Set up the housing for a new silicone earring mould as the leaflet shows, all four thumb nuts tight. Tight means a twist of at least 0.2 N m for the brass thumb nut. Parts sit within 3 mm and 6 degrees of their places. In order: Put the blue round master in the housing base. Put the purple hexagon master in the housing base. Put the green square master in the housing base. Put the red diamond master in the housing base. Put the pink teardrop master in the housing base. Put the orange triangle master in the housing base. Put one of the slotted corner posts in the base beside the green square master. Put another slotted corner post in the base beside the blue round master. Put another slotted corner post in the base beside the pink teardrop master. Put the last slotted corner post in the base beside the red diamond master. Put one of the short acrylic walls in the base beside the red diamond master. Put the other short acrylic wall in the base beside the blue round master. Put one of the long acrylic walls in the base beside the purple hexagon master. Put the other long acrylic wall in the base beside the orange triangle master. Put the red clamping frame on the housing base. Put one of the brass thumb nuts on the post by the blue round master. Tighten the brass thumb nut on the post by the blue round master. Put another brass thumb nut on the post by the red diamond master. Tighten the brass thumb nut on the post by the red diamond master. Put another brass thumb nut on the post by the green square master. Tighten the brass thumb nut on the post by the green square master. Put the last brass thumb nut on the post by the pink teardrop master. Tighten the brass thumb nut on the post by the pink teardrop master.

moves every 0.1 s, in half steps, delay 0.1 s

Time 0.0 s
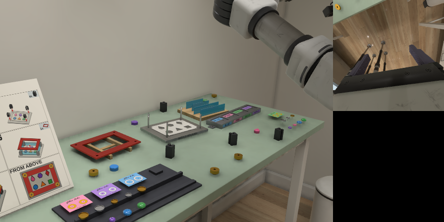C519 R622548488500600499574500567110e540506456

hold
R500494500
R500480500e500482500
R500466500e500464500
R500458500e500456500
R500466500e500462500
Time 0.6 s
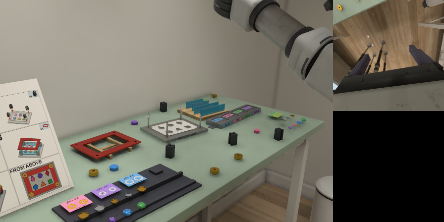C519 R622543488500600499574500567110e540502456

R500480500e498478500
hold
hold
hold
hold
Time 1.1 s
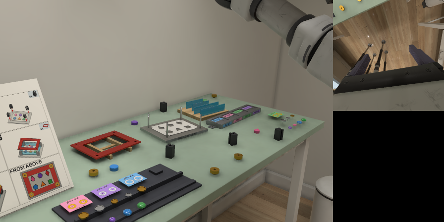C519 R622539488500600499574500567110e540497456

R500498500
B503497501
B508492502
B515487502
B520482503
B525477504
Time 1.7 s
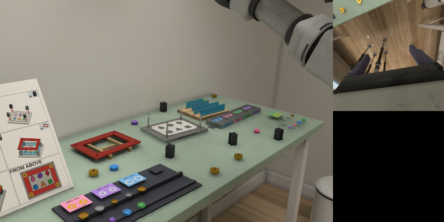C519 R621539492500600500574500567110e539497460

B530472506
B535468506
B538465507
B541462508
B544460508
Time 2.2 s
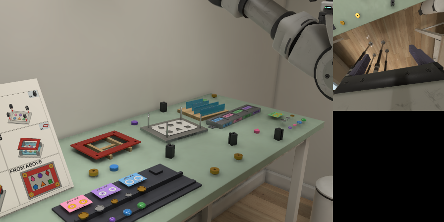C519 R618539514500600499572500569110e537497481

B546458508
B547457508
B547457509
B547457509
B546458508
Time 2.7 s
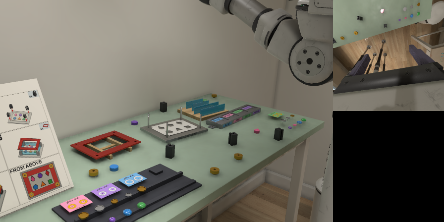C519 R613539547500600499570500571110e533497511

B544459508
B542461508
B539464507
B535468506
B531471506
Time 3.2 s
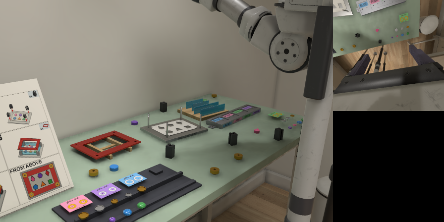C519 R607539578500600499568500573110e528497539

B527475505
B522480504
B516486503
B510491502
B505495501
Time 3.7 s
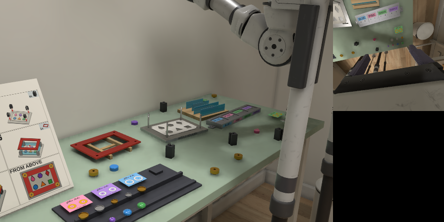C519 R603539596500600499567501574110e525497556

hold
hold
hold
hold
hold
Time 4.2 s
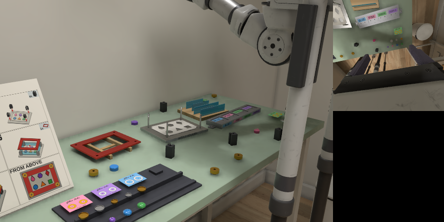C519 R603539597500600499567500574110e525497557

R485508492500498500460
R468516482500498500460
R442526468500496500460
R423536457500494500500
R412540450500494500460
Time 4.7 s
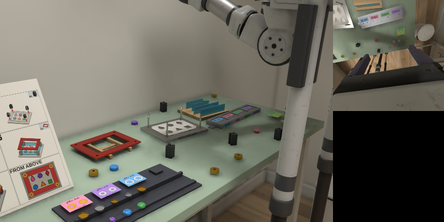C519 R595543592500600500565500576097e515501549

R410540448498494500460
R410542450498494500469
R410542450498494500500
R410542450500494502500
R410542448500494502500
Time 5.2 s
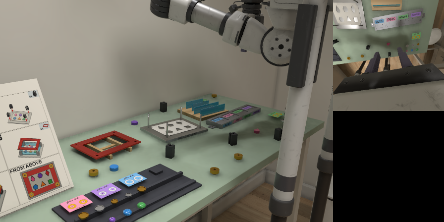C519 R573553580501600500561500579044e500509530

R410542448500494500500
R411540448498494500500e472526378
R411540446498494500500e487504371
R413540444500494502500
R415542441500494502500
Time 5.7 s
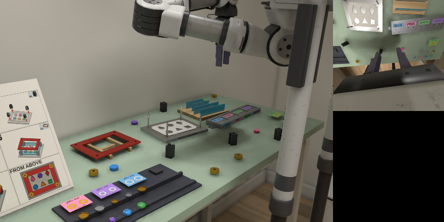C519 R549564566501600500557500582044e491518499

R417542441500494500500
R417542439498494500500
R418542435498494502500
R420540435500494502500
R422540432500494500500
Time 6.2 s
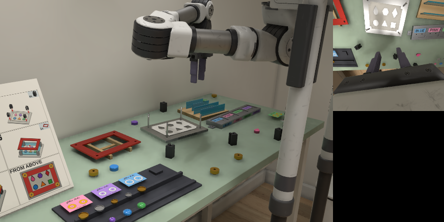C519 R527576550500600500552500585044e495529467

R424542430500492500500
R424542430498492502500
R426540430498494502500
R427540428500494500500
R429542426500494500500
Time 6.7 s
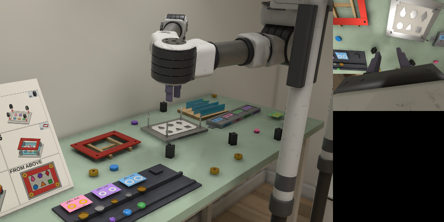C519 R507587531500600500547500588044e508538442

R429542424500494502500
R431540423498494502500e551522452
R431540423498494500500
R431540423500494500500
R431540421500494502500
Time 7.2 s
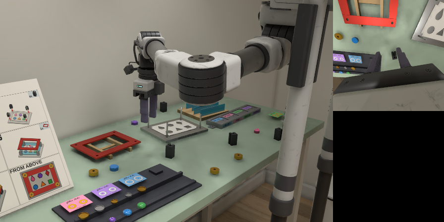C519 R489598511501600500542500591044e522544428

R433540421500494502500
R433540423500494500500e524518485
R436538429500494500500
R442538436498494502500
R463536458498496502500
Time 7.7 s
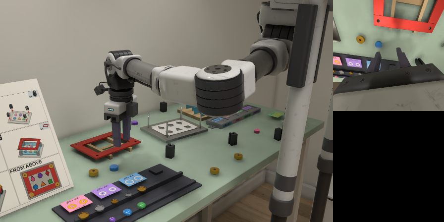C519 R471609490501600501537499593044e529547422

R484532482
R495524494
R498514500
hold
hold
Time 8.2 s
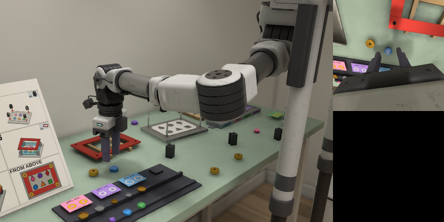C519 R466616484500600500535500594044e530550422

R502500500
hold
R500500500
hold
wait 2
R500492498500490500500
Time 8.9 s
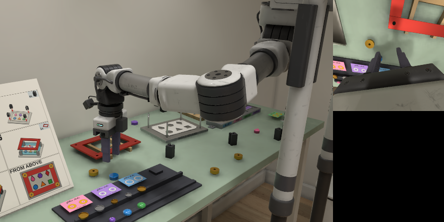C519 R466616485500600500535500594044e530550422

R502484496500478500500
R503486494500458500500
R503494490500442500500e510514497
R503498488502432500500
R503498488502430500500
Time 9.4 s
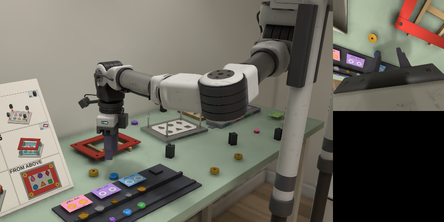C519 R466614483500600500508500600044e531550422

R503498488500428500500
R503498488500428500500
R503498488500430500500e512518497
R505498487500430500500e512520499
R505498489500430500500e510516499
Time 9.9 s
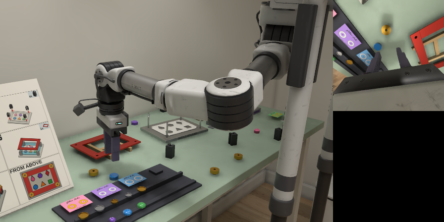C519 R467613480500600500446500584044e535554421

R503496490500430500500e510514499
R503498490500430500500e510518499
R503498488500428500500
R503498488500428500500
R503498488500430500500
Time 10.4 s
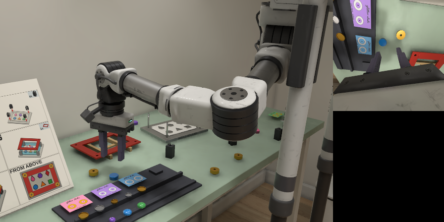C519 R468612477500600500406500534044e537558420

R505498489500430500500e512520501
R505498489500430500500e510522503
R503498488500430500500e512520501
R503498488500430500500e510512499
R503498490500432502500e509488491
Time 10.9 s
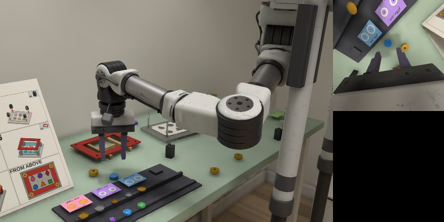C519 R469612473500600500407500464044e541563420

R503500490500438500500e507484491
R501512492500458500500
R502524496500478500500
R502524500500490500500
R500514500
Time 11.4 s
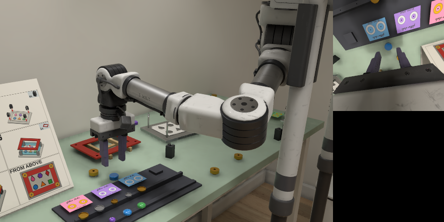C519 R470614472500600500427500431044e542563419

R500506500
hold
hold
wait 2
R500512500500508500500
R500524500500514500500
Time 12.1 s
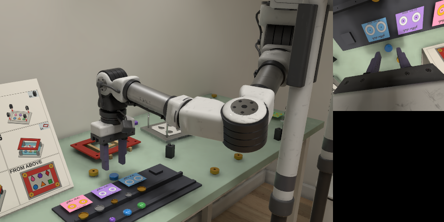C519 R470616472500600500429500430044e542564420

R500530500500514500500
R500530500500510500500
R498526500500506500500
R500518500
R500510500
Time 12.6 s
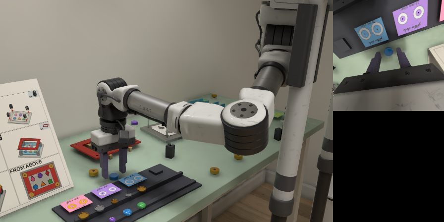C519 R470623472500600500422500437044e543565420

hold
hold
R500500500500500500472
hold
hold
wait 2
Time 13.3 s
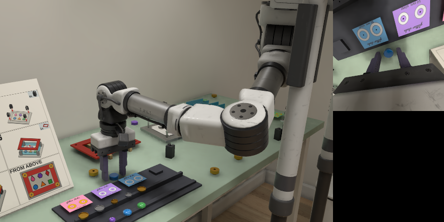C519 R470624472500600500422500438035e543566420

hold
hold
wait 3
R500480502
R501460510
R504448538
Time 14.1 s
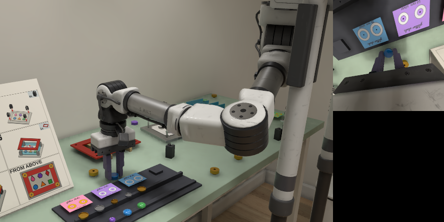C519 R470623472500600500422500438025e543565420

R508448568e462490516
R510464591e451502528
R514486605
R517500611
R519502613
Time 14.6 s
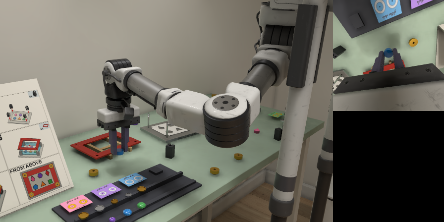C519 R472613490500600500422500438025e533563425

R527502610e439486545
R536500607e443482545
R546500601
R554500601
R563502593
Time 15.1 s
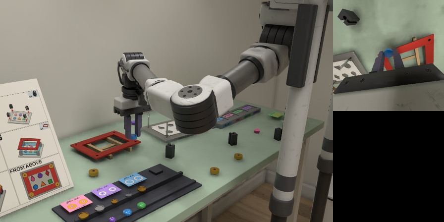C519 R480613519500600499422500438025e517562438

R571500589e460500551
R574500584e456484553
R576500580
R575502576
R566506569502500500500
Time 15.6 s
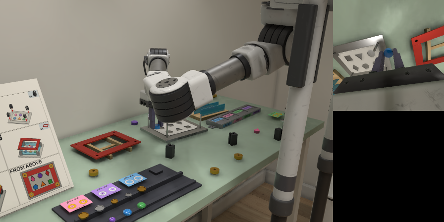C519 R498613542500600499422500438025e506562453

R541518544
R518528516
R504526502
R500516500
hold
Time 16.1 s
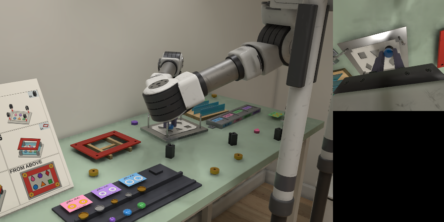C519 R508618552500600500422500438025e503565462

hold
hold
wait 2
R498506498
R496510496
R496512496
